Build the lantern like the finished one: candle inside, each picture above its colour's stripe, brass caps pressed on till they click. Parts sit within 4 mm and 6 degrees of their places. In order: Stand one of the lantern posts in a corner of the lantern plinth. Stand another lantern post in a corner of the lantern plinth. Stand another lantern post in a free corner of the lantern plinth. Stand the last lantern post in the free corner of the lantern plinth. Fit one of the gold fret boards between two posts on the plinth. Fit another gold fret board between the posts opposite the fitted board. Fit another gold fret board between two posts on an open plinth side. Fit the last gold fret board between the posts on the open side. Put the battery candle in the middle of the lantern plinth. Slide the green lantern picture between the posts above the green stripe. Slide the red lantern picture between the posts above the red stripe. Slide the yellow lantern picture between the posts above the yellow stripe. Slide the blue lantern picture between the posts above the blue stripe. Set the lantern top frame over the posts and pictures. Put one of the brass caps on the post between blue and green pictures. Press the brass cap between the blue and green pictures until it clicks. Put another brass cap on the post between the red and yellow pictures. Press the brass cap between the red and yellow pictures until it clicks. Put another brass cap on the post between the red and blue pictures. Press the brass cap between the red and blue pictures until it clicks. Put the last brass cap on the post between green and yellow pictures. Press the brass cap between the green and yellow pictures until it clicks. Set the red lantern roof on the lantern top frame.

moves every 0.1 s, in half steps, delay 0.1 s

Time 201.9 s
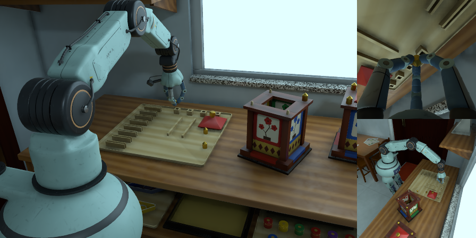C527 R491646579506599514525485596011t500487646i513507646m489506646e461545499

R566456413496514501500
R564458413496514503500
R564458413496514503500
R564458413496514501500
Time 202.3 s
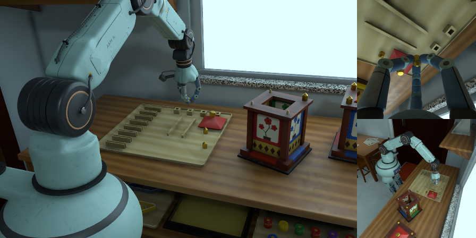C527 R505637560507599512534487593011t500487646i513507646m489506646e468528489

R564456413496514501500
R562456414496512501500
R562458416496512501500
R562458416496514503500
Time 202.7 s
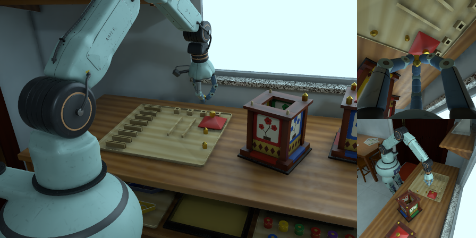C527 R519627541507599509543489589011t500487646i513507646m489506646e473517478

R562458416496514503500
R564456413496514501500
R562456414496514501500
R560456414498514502500
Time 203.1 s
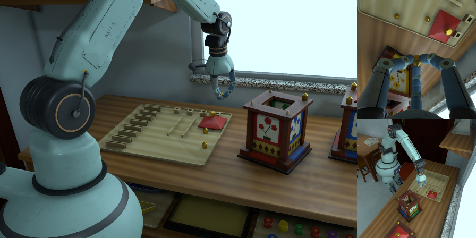C527 R533618523506600507553491584011t500487646i513507646m489506646e477509467

R560458416498514502500
R561460420496512501500
R554464427496512501500
R543476439498510500500
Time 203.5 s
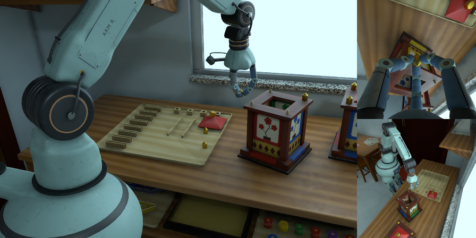C527 R546609505506600505561493579011t500487646i513507646m489506646e481505457

R530494457498506500500
R518504475498504500500
hold
hold
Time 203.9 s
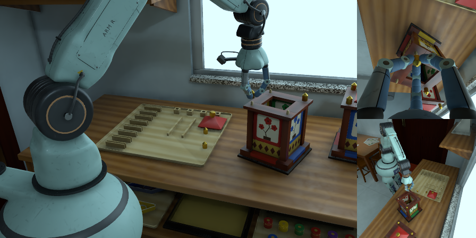C527 R552607496505600504565494576011t500487646i513507646m489506646e484504452

hold
hold
R502504500
R504508497500500498500
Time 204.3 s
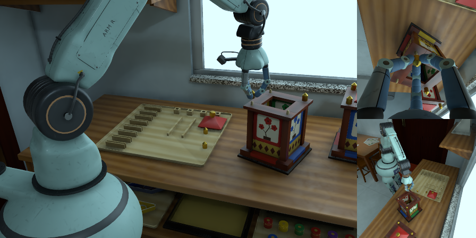C527 R552607497505600504565494576011t500487646i513507646m489506646e484504452

R502510498
R500510500
R500510500
R500510500
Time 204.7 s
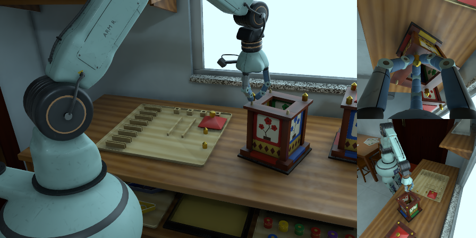C527 R553609496506600503565493576011t500487646i513507646m489506646e484504453

R500508500
R500508500
R500508500
R500508500
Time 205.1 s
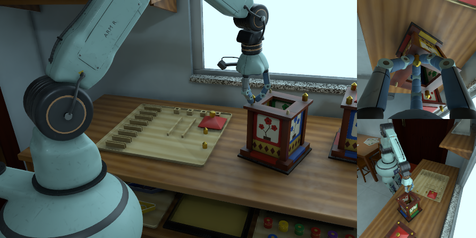C527 R553611496506600503565493576011t500487646i513507646m489506646e485505453

R500506500
R500506500
hold
hold
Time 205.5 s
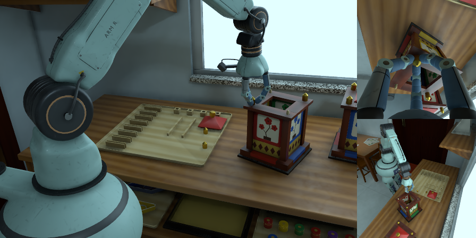C527 R553613496506600503565493576011t500487646i513507646m489506646e485506453

R500500500
hold
Rt500507497i491494495m510496495
Rt500503499i497498499m503499499
Rt500499500i501501500m499500500
Rt500497500i502502500m497501500
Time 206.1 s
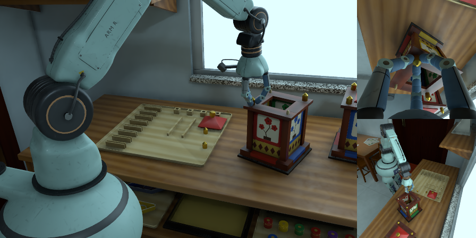C527 R553613496506600503565493576013t500486647i514508647m489507646e485506453

Rt500495500i504502500m496502500
Rt500494500i505503500m494504500
Rt500496500i503502500
Ri501501500
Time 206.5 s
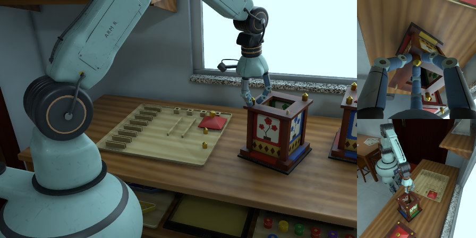C527 R553613496506600503565493576023t500480647i518510646m484509646e485506453

hold
R500492500
R498484502
R498478502
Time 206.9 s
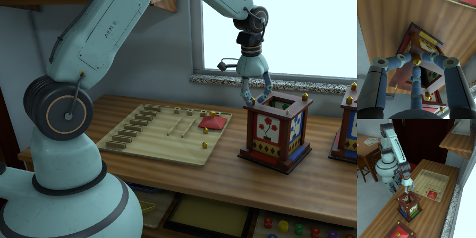C527 R552611496506600504565493576026t500479646i518511646m482511646e485505453

R498478500
R498486500
hold
hold
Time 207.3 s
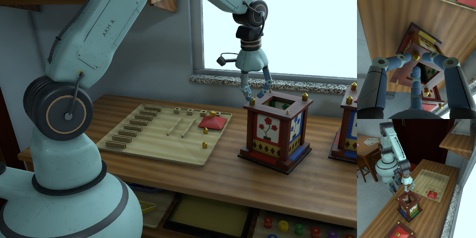C527 R552608497506600503565493576026t500479646i518511646m482511646e484504452

hold
Rt500505500i496498500m503498500
hold
Rt500505500i496498500m504498500
Rt500505500i496497500m504498500
Rt500505500i496497500m504498500
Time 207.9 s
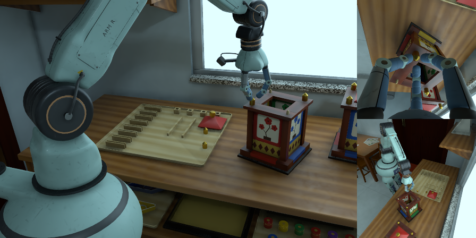C527 R552608497506600503565493576018t500484646i515509646m484509646e484504452

Rt500505500i496497500m504498500
Ri496498500m504498500
Rt500501500i499500500m500499500
Rt500506497i492496496m507496496
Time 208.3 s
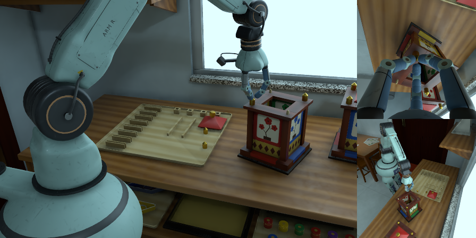C527 R552608497506600503565493576007t500490647i510506647m489507646e484504452

Rt500501500i499499500m502499500
Rt500504498i494496497m506497497
hold
Rt500498501i501501501m499500501
R500502500
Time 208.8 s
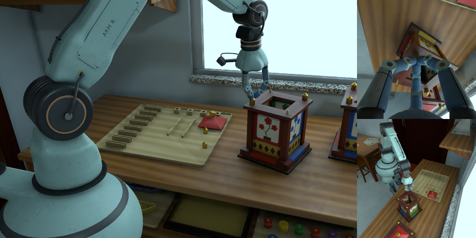C527 R552608497506600503565493576000t500492646i507504645m493504645e484504452

R500506500i502501501
R500512500
R500518500
R500524500
